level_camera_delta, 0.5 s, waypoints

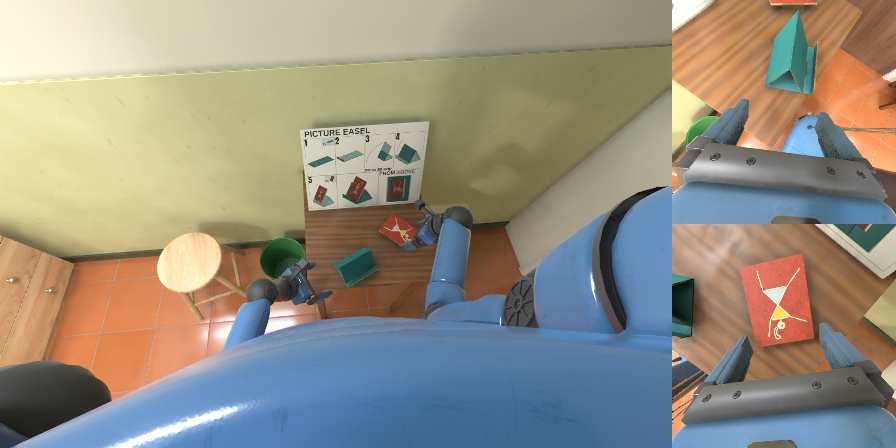R 270 894 402, -27 94 21, 62 0 78, 94. L -53 867 239, 59 73 35, 52 0 -86, 94. Base. Camera 1701, 0 89 45, 100 0 0

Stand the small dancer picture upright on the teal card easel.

R491528505501500499500 L500500500 B500500500
